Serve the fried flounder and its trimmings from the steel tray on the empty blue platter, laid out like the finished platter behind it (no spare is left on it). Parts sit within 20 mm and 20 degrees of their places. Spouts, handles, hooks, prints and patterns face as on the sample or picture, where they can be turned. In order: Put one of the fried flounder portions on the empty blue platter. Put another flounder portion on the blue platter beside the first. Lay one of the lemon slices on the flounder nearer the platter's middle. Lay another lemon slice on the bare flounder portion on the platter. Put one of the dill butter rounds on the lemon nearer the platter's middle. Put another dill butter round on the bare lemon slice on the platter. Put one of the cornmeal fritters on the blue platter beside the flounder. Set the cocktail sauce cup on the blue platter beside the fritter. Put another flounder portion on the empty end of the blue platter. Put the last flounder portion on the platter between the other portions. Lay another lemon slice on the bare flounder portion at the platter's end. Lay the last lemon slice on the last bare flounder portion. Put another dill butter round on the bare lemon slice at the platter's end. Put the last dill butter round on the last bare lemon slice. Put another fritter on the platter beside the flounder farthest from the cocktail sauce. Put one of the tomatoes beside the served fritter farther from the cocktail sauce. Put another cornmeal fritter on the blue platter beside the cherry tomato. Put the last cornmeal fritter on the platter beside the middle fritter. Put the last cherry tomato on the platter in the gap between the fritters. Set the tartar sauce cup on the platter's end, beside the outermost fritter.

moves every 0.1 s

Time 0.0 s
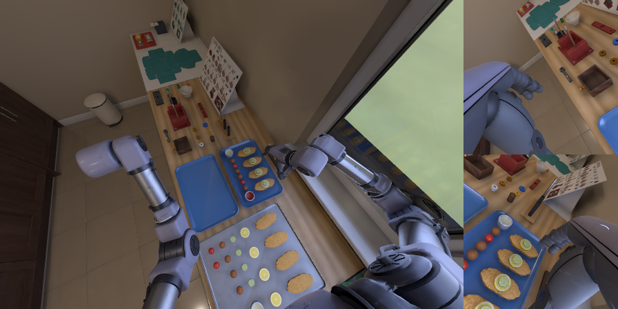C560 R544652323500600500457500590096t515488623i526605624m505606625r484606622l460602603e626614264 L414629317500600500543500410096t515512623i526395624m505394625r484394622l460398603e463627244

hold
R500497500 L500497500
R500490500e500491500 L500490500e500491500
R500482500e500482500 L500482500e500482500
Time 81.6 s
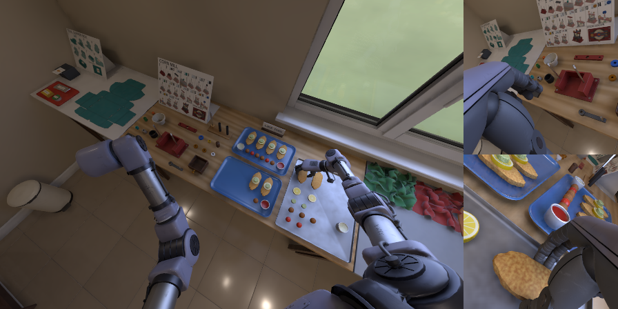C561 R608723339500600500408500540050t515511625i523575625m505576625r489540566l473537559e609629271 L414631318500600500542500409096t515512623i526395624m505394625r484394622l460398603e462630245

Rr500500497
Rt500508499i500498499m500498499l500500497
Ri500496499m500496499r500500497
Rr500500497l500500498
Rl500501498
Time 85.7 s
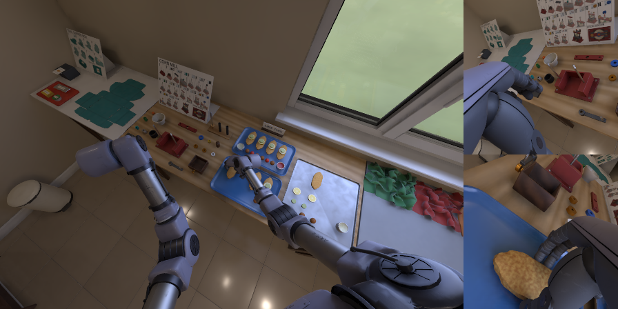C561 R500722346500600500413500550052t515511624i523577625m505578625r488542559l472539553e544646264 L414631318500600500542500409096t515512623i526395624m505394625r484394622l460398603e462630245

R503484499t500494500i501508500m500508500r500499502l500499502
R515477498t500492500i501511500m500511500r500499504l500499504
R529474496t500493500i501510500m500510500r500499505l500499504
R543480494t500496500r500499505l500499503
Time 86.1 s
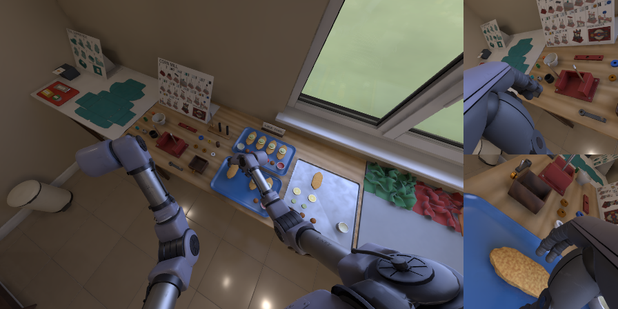C561 R509712345500600501413500550071t515503624i524589625m505589625r489541563l473538557e550649259 L414631318500600500542500409096t515512623i526395624m505394625r484394622l460398603e462630245

R551490493t500499500l500499502
R555496493499501500500i500501500
R556499493l500500501
R555501493
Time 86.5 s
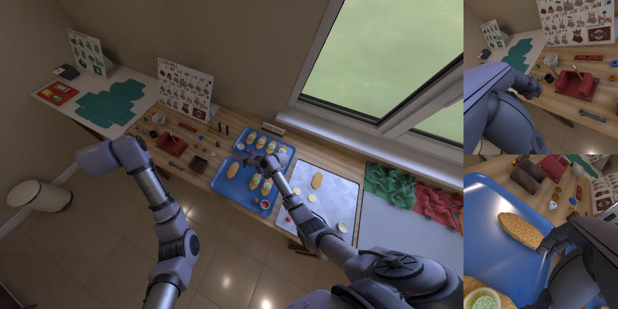C561 R532711342500600500414500550073t515503624i524590625m505591625r489540566l473537559e570651255 L414631318500600500542500409096t515512623i526395624m505394625r484394622l460398603e462630245

R554501493
R554500493
R555500493
R554500493
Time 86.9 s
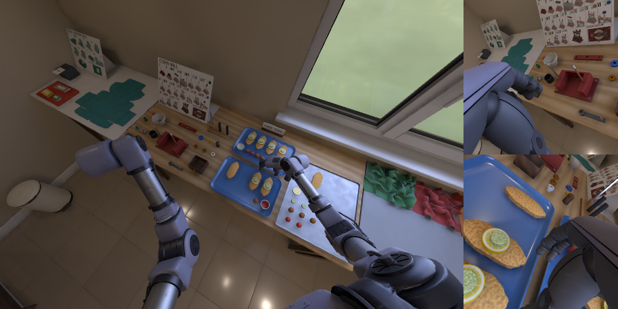C561 R553711339500600500414500550073t515503624i524590625m505591625r489540566l473538559e593646252 L414631318500600500542500409096t515512623i526395624m505394625r484394622l460398603e462630245

R554500493
R554500493
R555500493
R554500493500501500500
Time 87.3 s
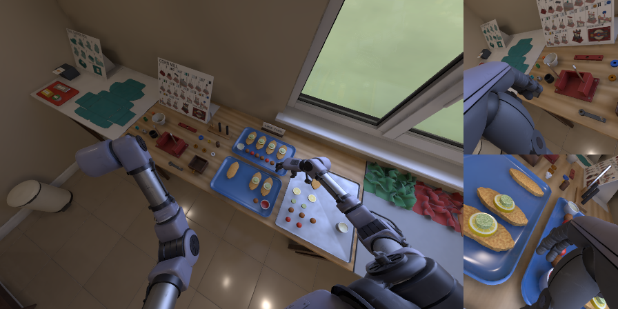C561 R579711335500600500414500550073t515503624i524590625m505591625r489540566l473538559e613635251 L414631318500600500542500409096t515512623i526395624m505394625r484394622l460398603e462630245

R554501493
R554501492
R554501493
R554502493
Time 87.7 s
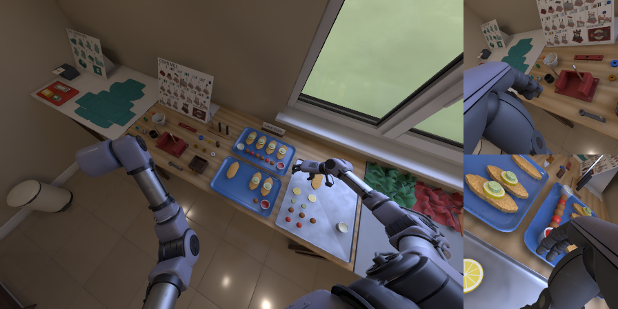C561 R603711332500600500414500551073t515503624i524590625m505591625r489540566l473538559e626622253 L414631318500600500542500409096t515512623i526395624m505394625r484394622l460398603e462630245

R553504493
R550506493
R545506493
R534505495
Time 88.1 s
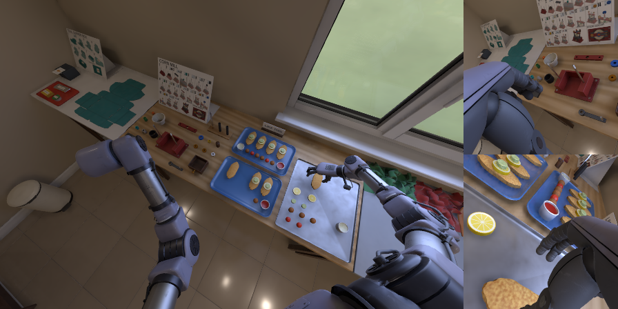C561 R622713330500600500414500551073t515503624i524590625m505591625r489540566l473538559e629617257 L414631318500600500542500409096t515512623i526395624m505394625r484394622l460398603e462630245

R523504497
R510503499
hold
hold
hold
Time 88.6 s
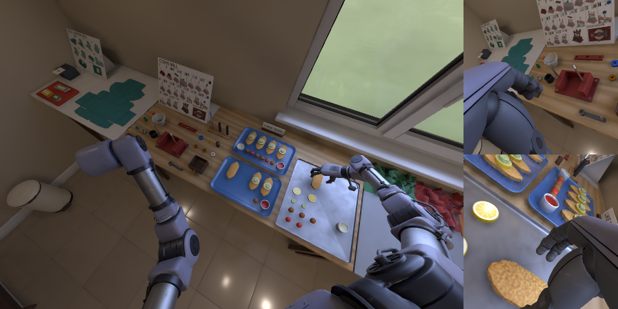C561 R628714329500600500414500551073t515503624i524590625m505591625r489540566l473538559e627618259 L414631318500600500542500409096t515512623i526395624m505394625r484394622l460398603e462630245

R500505500t500502500i500499500m500498500
R501510500t500506500i500495500m500495500
R500514500
R500515500t500505500i500495500m500495500
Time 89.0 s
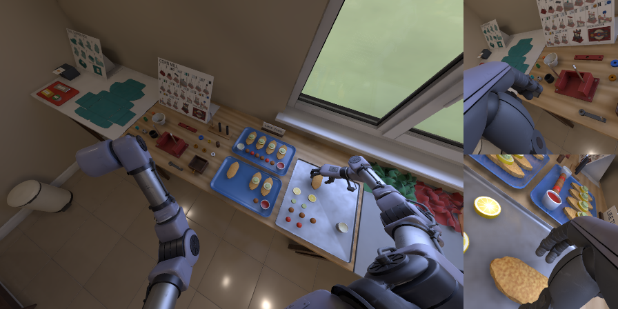C561 R628718329500600500414500551065t515507624i524587625m505587625r489540566l473538559e624621261 L414631318500600500542500409096t515512623i526395624m505394625r484394622l460398603e462630245

R500514500t500505500i500495500m500495500
R500511500t500505500i500495500m500495500
R500507500t500505500i500495500m500495500
R499504500t500504500i500495500m500495500
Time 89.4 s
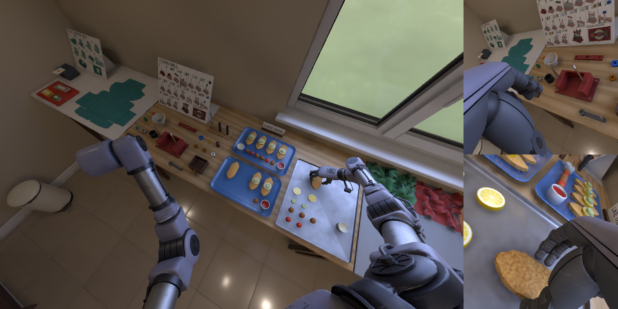C561 R628723329500600500414500551053t515512624i524581625m505581626r489540566l473538559e618624266 L414631318500600500542500409096t515512623i526395624m505394625r484394622l460398603e462630245

Rt500504500i500495500m500495500
Rt500499500i500495500m500495500
Rt500503500i500499500m500499500
Rt500507499m500499499r500500498l500500498
